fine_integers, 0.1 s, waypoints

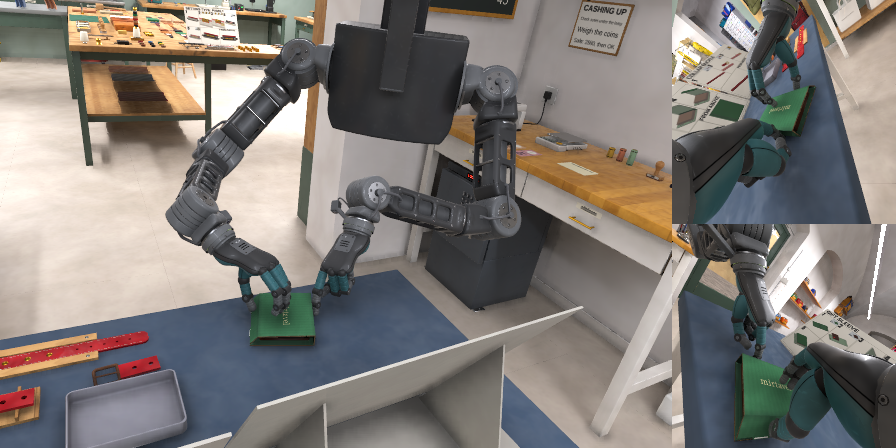R 617 -140 916, 15 34 -93, 20 91 36, 50, tips 11 12 124, 21 77 125, 4 77 125, -13 78 122. L 523 -18 891, 9 18 -98, -92 40 -1, 0, tips 33 -78 94, 29 -110 121, 5 -40 64, -10 -38 59. Base. Camera 1342 63 1471, -89 -12 -45, -18 98 11
61652,-13963,91590,3488,29636,5428,5021,1119,1158,12445,2107,7680,12529,441,7678,12493,-1257,7773,12156,52256,-1847,89145,-16240,24798,1582,0,3281,-7844,9449,2867,-11028,12124,527,-4014,6425,-966,-3794,5899,0,0,0

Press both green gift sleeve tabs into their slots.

61345,-13542,90964,3522,29690,5520,3646,1726,1458,12446,2104,7699,12531,443,7697,12498,-1255,7831,12155,52238,-1900,89216,-16200,24820,1535,0,3283,-7799,9495,3114,-11559,11897,535,-4033,6491,-965,-3701,5930,-7,4,-2
